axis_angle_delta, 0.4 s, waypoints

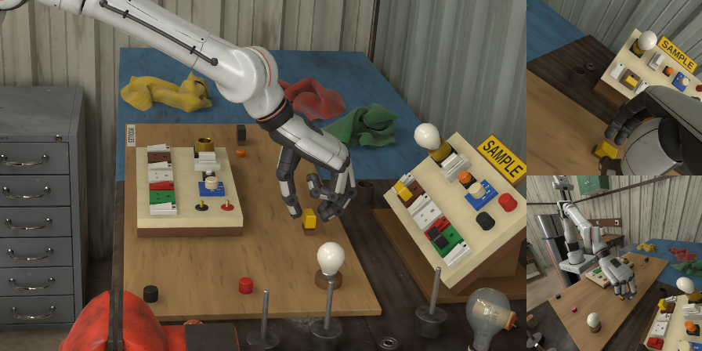R 714 -301 59, 0 0 -100, 97 -25 0, 30, tips 21 41 176, 33 92 178, 9 92 177, -14 57 94, -30 55 84. Base. Camera 56 -1556 755, 37 83 -41, 92 -38 6

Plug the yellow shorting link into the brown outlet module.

position: 0.0 0.0 -1.0; rotation: -0.91 -0.09 -0.41 0.3; gripper: 3.2; thumb: -0.1 -0.1 0.1; index: 0.1 0.1 0.0; middle: 0.0 0.1 0.1; ring: 0.0 0.0 0.0; little: 0.0 0.0 0.0
base: 0.0 0.0 0.0
